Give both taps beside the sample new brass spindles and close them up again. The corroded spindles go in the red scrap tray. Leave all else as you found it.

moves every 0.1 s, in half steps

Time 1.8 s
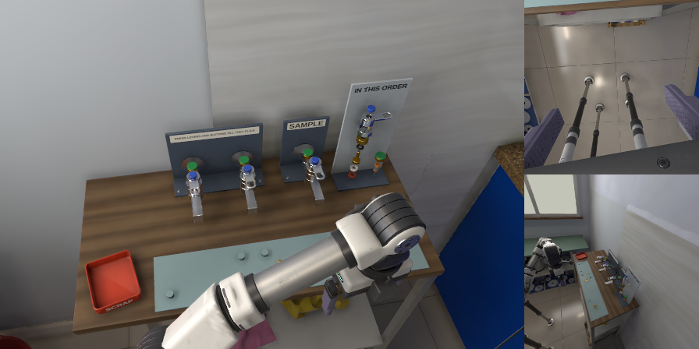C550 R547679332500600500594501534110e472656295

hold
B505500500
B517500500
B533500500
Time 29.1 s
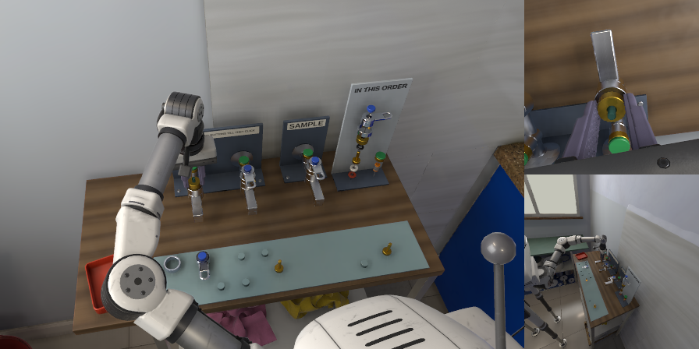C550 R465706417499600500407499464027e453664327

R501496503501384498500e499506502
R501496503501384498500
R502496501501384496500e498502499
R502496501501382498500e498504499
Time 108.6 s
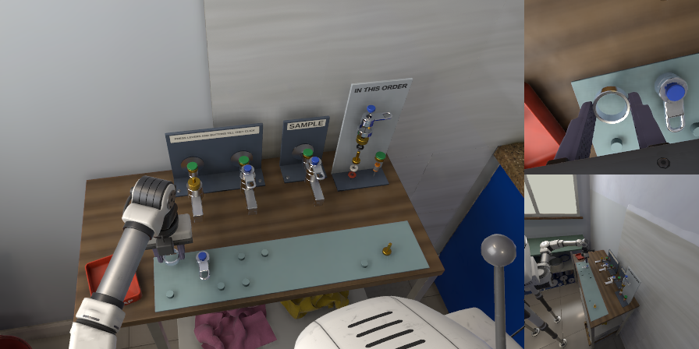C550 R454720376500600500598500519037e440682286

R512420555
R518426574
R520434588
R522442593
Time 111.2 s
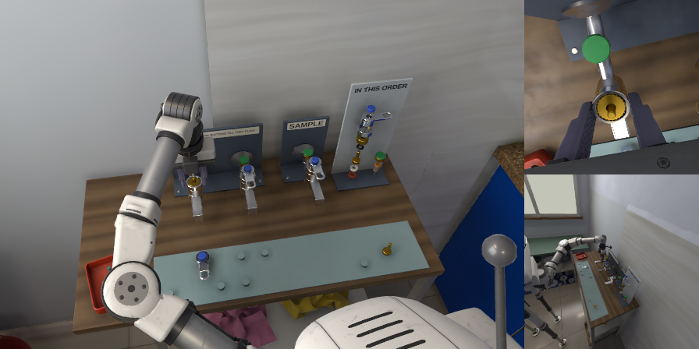C550 R465707416500600500598500519044e451672329

hold
hold
R500488500
R500476500
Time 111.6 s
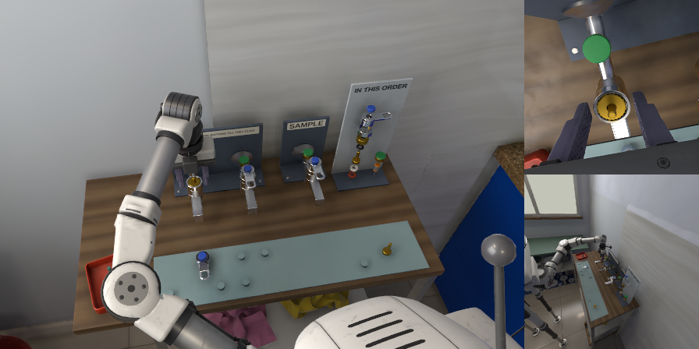C550 R465705416500600500598500519046e451672329

R499462502
R501458498
R504470476e500478481
R508488452
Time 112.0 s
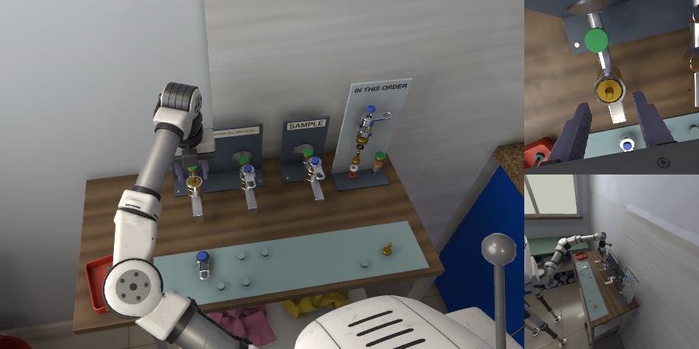C550 R465699413500600500598500519046e452668328

R511508426
R516522412500500500496
R517534404
R517540404
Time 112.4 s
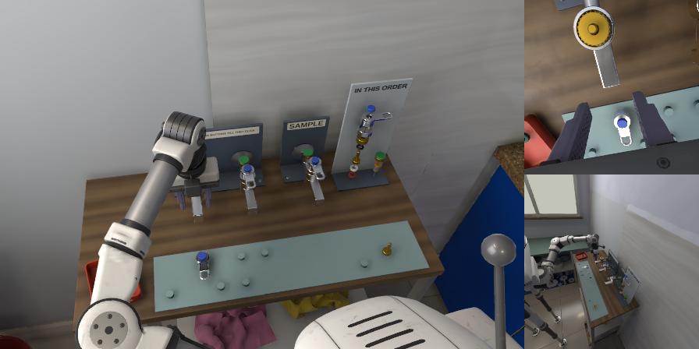C550 R468703398499600500598500519046e446669312

R517548409
R515552416e483524422
R513552433e487524434
R509550450e491522452
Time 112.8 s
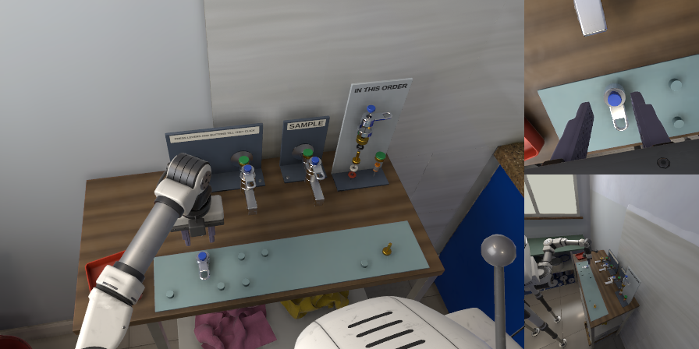C550 R471714380500600500598500519042e442674296

R506540472
R503528486
R501512496
hold
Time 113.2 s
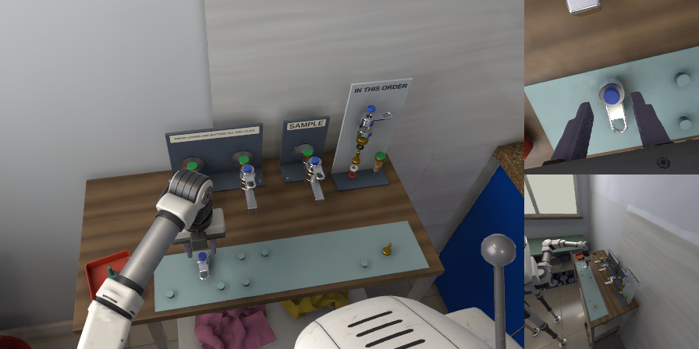C550 R471719377500600500598500519042e441677292

hold
R500516500
R500530500
R500536500
